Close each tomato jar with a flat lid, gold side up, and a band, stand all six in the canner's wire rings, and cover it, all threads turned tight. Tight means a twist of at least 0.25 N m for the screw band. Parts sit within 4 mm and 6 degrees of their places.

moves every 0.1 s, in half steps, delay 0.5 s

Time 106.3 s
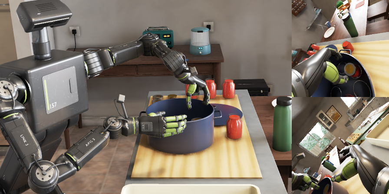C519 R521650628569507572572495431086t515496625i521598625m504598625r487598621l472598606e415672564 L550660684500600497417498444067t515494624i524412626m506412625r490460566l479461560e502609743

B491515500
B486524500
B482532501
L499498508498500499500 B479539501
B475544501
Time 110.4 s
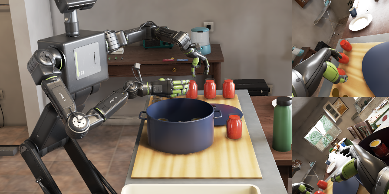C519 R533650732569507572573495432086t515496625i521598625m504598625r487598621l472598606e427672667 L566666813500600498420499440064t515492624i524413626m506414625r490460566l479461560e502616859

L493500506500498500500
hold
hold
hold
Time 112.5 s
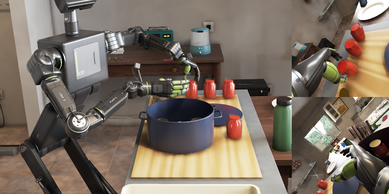C519 R533650732569507572573495431086t515496625i521598625m504598625r487598621l472598606e427672667 L557681833502600501423502436062t515491624i523415626m506415625r490460566l479461560e482624870

Lt501486498i499506500r500500497l501499497
Lt501484497i499509499m500509498r500500497l501500497
Lr500500497l501500498
Lr500500497l500500498
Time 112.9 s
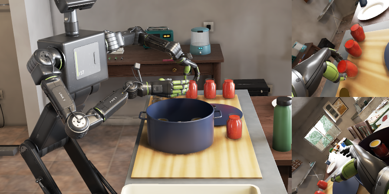C519 R533650732569507572573495431086t515496625i521598625m504598625r487598621l472598606e427672667 L557681832502600501423502436047t515484624i524421625m506422625r490460566l478461559e482624870

L496494498t501483497r500500497l500500498
L496478494
L496458483500502500500r500499498l500499498
L492440453500512500500e517504492
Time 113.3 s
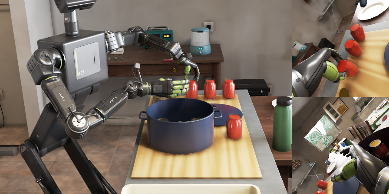C519 R533650732569507572573495431086t515496625i521598625m504598625r487598621l472598606e427672667 L557681832502600501423502436044t515482624i523422625m506423625r490460562l479461555e482624870

L486432425500522500500
L482436403502530501500r499499499l500499499
L479444391502536501500
L479450387500540500500
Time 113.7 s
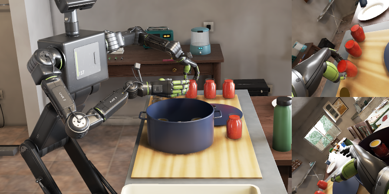C519 R533650732569507572573495432086t515496625i521598625m504598625r487598621l472598606e427672667 L557679832502600501423502436044t515482624i523423625m506423625r490460559l479461553e482624870

L481452387498542499500r500499499l500499499
L481452387498542499500
L479450387500544500500
L479450387500544500500
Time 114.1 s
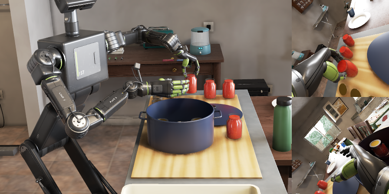C519 R533650732569507572573495431086t515496625i521598625m504598625r487598621l472598606e427672667 L554667815501600502413502451044t515482624i523423625m506423625r490459557l478459552e489622867

L479450387500542500500
L479450387500542500500e550454439
L479452387498542499500e543450434
L481452392498536499500e538452431
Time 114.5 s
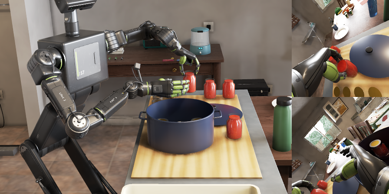C519 R533650732569507572573495431086t515496625i521598625m504598625r487598621l472598606e427672667 L551657790502600501402502480044t515482624i523423625m506423625r490458556l478458551e501616859

L481456401499530502500e533458432
L484462419500524500500e524468443
L488472443498516499500e515478459
L493484471
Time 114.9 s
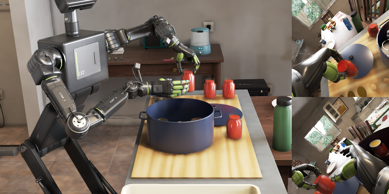C519 R533650732569507572573495431086t515496625i521598625m504598625r487598621l472598606e427672667 L547647765502600501401502512044t515482624i523423625m506423625r490458556l478458551e513607846

L497492492498502499500
L497496501
hold
hold
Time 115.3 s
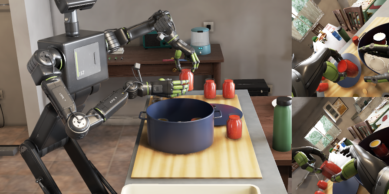C519 R533650731569507572573495431086t515496625i521598625m504598625r487598621l472598606e427672667 L544640746502600500406502533044t515482624i523423625m506423625r490458556l478458551e521597832

hold
R508500512
R521502528501500503500 L497494501498500499500t500484497m500508499r500499499
R529504539503500503500 L497494501496500498500
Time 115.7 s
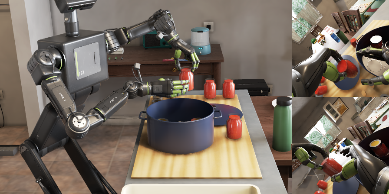C519 R533650732569507572573495432086t515496625i521598625m504598625r487598621l472598606e427672667 L544639744502600499406502535044t515482624i523423625m506423625r490458556l478458551e522596829

R533504540503500503500e538496538 L497496501496500498500
R533504540503500503500e537492535
R530502537501500503500
R523500527501502503500e529490528
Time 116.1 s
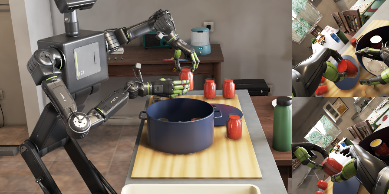C519 R534650733569507572573495432086t515496625i521598625m504598625r487598621l472598606e428672668 L544639743502600499406502535044t515482624i523423625m506423625r490458556l478458551e522596829

R516500520e524486515
R507498509e515490506
Re506496502
L496494500
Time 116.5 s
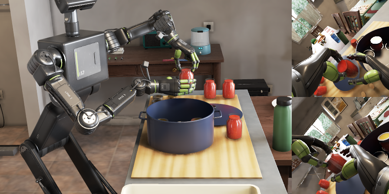C519 R542651742568508573573499432086t515496625i521598625m504598625r487598621l472598606e435671676 L544639744503600497406504535044t515482624i523423625m506423625r490457555l478458551e521597830

Rt500505500i500493500m500493500r500493500l500495502
Rt500511500i500487500m500487500r500487500l500490503
Rt500511500i500488500m500487500r500487500l500491503
Rt500510500i500488500m500488500r500487500l500487501
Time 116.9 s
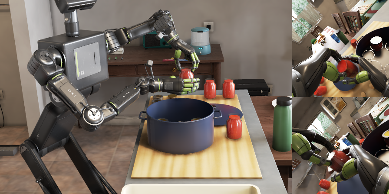C519 R546652746569508572572500431086t515496625i521598625m504598625r487598621l472598606e440669680 L544639744503600497406504535044t515482624i523423625m506423625r490457555l478458551e521597830

Rt500510500i500488500m500488500r500488500l500488500
Rt499505500i500495500m500495500r500495500l500496500
Rt499500500i500501500m500501500r501500500l501499500
Rt500515499i500495499m500499499r500499500l501498500
Rt501530496i500487498m500494499r500497500l501498500
